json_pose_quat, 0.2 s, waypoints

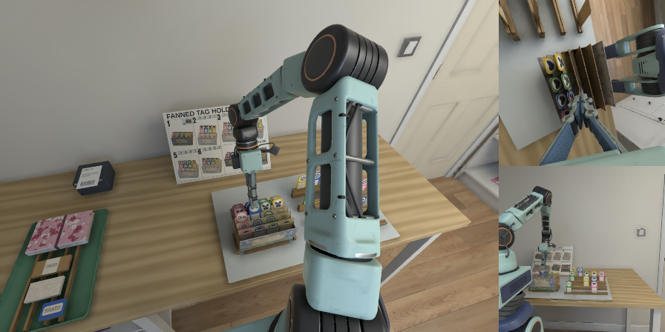R 439 -18 160, -41 0 -91, -91 0 41, 0. Base. Head -15 45. Camera -2 114 783, 68 -18 -71, -26 -97 0
{"arm": {"position": [0.439, -0.018, 0.160], "rotation": [0.149, 0.691, -0.692, -0.148], "gripper": 0.000}, "base": [0.000, 0.000, 0.000], "head": [-0.263, 0.787]}

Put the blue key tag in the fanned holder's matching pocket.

{"arm": {"position": [0.430, -0.018, 0.141], "rotation": [0.149, 0.691, -0.692, -0.149]}, "head": [-0.261, 0.786]}
